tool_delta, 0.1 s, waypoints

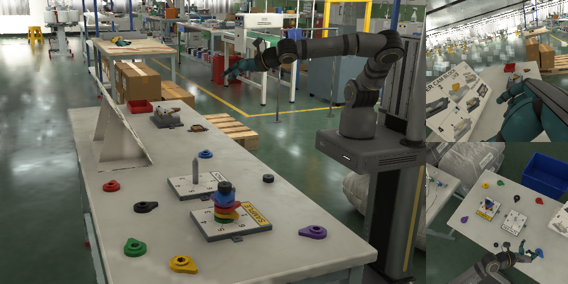R 46 269 1451, -82 53 -21, -24 3 97, 46, tips 12 -1 104, 13 80 106, 5 36 62. Base. Camera 585, 0 32 95, 100 0 0

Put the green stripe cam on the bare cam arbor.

R485475547532488477499t500500500i500500499m500500500
